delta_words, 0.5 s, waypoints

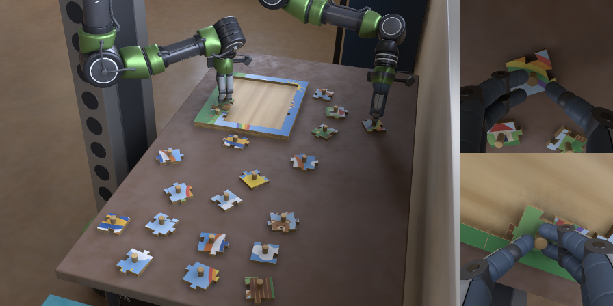R -21 803 1437, -1 100 0, 23 0 -97, 5, tips 0 -11 145, 12 11 147, -12 12 147. L 417 801 1327, 0 100 0, -31 0 -95, 18, tips 0 18 146, 12 -17 147, -12 -17 147. Base. Camera 852, 0 58 82, 100 0 0

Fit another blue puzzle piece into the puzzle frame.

R down 9 tipleft 1 close 1t500500500i500499500m500499500 L left 1 down 22 away 1 tipaway 0 close 15t500491500i500509500m500509500 B500500500
